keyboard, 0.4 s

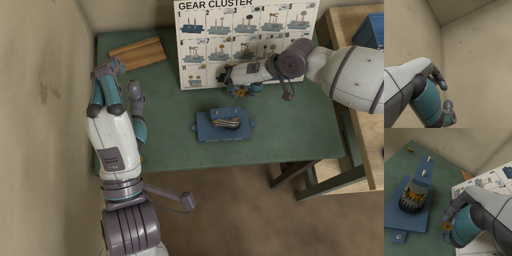R 154 958 454, 0 100 0, -97 0 24, 17, tips 21 37 153, 34 75 155, 8 74 154. L -111 462 254, 2 15 99, 28 95 -15, 14, tips 24 -34 133, 26 -83 135, 9 -54 93. Camera 1849, -1 95 33, 100 1 0

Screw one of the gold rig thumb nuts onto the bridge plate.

R> r9 s1 x15 L> x1
